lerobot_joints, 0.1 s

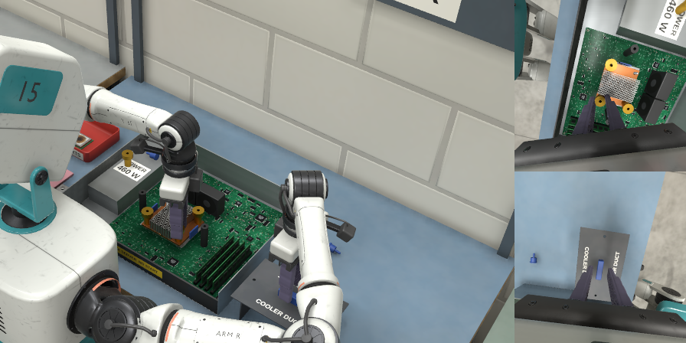R joints 134 71 -116 113 -72 100 -52, 378 -356 81, 0 0 -100, -100 -3 0, 35. L joints 99 1 -81 87 -82 99 -156, 388 -69 51, 0 0 -100, 90 44 0, 23. Torso joints 216. Base. Camera -529 -819 1265, 64 40 -66, 58 -81 7
{"right_j1.pos": 134.4, "right_j2.pos": 71.4, "right_j3.pos": -116.4, "right_j4.pos": 112.7, "right_j5.pos": -71.7, "right_j6.pos": 99.8, "right_j7.pos": -51.8, "right_grip.pos": 27, "left_j1.pos": 98.8, "left_j2.pos": 0.7, "left_j3.pos": -81.1, "left_j4.pos": 87.2, "left_j5.pos": -81.6, "left_j6.pos": 99.2, "left_j7.pos": -156.2, "left_grip.pos": 18, "t1.pos": 215.8, "forward.pos": 0.0, "left.pos": 0.0, "turn_left.pos": 0.0}

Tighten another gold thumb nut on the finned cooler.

{"right_j1.pos": 134.4, "right_j2.pos": 71.4, "right_j3.pos": -116.4, "right_j4.pos": 112.7, "right_j5.pos": -71.7, "right_j6.pos": 99.8, "right_j7.pos": -51.8, "right_grip.pos": 27, "left_j1.pos": 98.8, "left_j2.pos": 0.8, "left_j3.pos": -81.1, "left_j4.pos": 87.2, "left_j5.pos": -81.6, "left_j6.pos": 99.2, "left_j7.pos": -157.1, "left_grip.pos": 27, "t1.pos": 215.8, "forward.pos": 0.1, "left.pos": -0.1, "turn_left.pos": 0.0}
